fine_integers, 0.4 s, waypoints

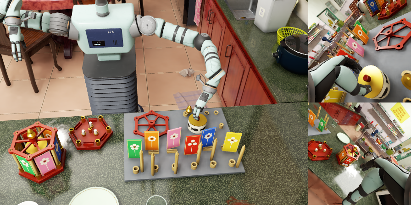R 387 -339 354, 0 0 -100, 100 0 0, 81, tips 13 -10 103, 18 89 104, 3 90 105. L 573 439 98, 0 -1 -100, -81 59 0, 44, tips 13 -11 104, 18 -68 105, 4 -68 105. Base. Camera 1485 156 1036, -73 6 -68, 8 100 0
38668,-33851,35441,22190,22215,-44,8060,1262,-1034,10330,1783,8898,10428,339,8962,10529,57334,43947,9828,14195,-28002,102,4381,1295,-1135,10423,1792,-6760,10493,360,-6792,10490,0,0,0

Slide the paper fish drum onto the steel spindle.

38660,-33862,35429,22192,22220,-47,8060,1258,-1031,10331,1785,8896,10429,337,8961,10529,57319,43751,9870,14215,-28004,50,4392,1278,-1124,10422,1796,-6728,10521,361,-6799,10485,-2,1,1
